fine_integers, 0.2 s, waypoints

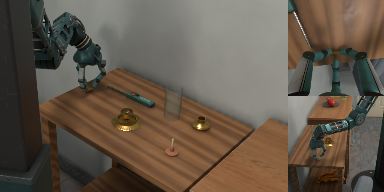R 569 -29 36, 0 0 -100, -32 95 0, 29, tips 0 -23 152, 19 11 153, -20 11 152. Base. Camera -752 -383 812, 85 10 -52, 14 -99 5
56897,-2948,3637,-5073,30999,5,2852,0,-2303,15237,1916,1106,15274,-1951,1126,15220,0,0,0

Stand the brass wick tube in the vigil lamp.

57032,-3009,2428,-5066,30980,-19,2890,0,-2328,15246,1953,1112,15287,-1970,1164,15233,20,0,2
